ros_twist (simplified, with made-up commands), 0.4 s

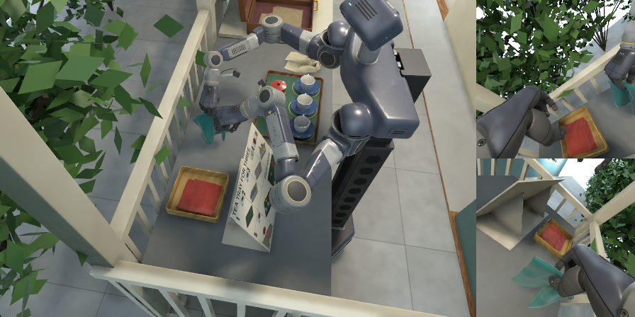R 555 -88 192, 1 1 -100, 9 100 1, 0, tips 16 39 123, 17 54 124, 7 45 63, -10 43 56, -22 42 51. L 483 134 372, 20 -2 -98, -98 8 -20, 22, tips 15 -21 124, 15 -72 126, 6 -44 74, -10 -40 66, -21 -39 59. Base. Camera 383 888 1270, 4 -57 -82, -100 -7 0

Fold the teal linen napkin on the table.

right_twist: {linear: {x: -0.031, y: -0.127, z: -0.001}, angular: {x: 0.01, y: 0.01, z: -0.15}}
right_gripper: {position: 0.000}
right_thumb: {thumb_x: 0.000, thumb_y: 0.000, thumb_z: 0.000}
right_index: {index_x: 0.000, index_y: 0.000, index_z: 0.000}
right_middle: {middle_x: 0.000, middle_y: 0.000, middle_z: 0.000}
right_ring: {ring_x: 0.000, ring_y: 0.000, ring_z: 0.000}
right_little: {little_x: 0.000, little_y: 0.000, little_z: 0.000}
left_twist: {linear: {x: 0.000, y: -0.001, z: 0.000}, angular: {x: 0.00, y: 0.00, z: 0.00}}
left_gripper: {position: 0.022}
left_thumb: {thumb_x: 0.000, thumb_y: 0.000, thumb_z: 0.000}
left_index: {index_x: 0.000, index_y: 0.000, index_z: 0.000}
left_middle: {middle_x: 0.000, middle_y: 0.000, middle_z: 0.000}
left_ring: {ring_x: 0.000, ring_y: 0.000, ring_z: 0.000}
left_little: {little_x: 0.000, little_y: 0.000, little_z: 0.000}
cmd_vel: {linear: {x: 0.010, y: 0.037}, angular: {z: 0.159}}
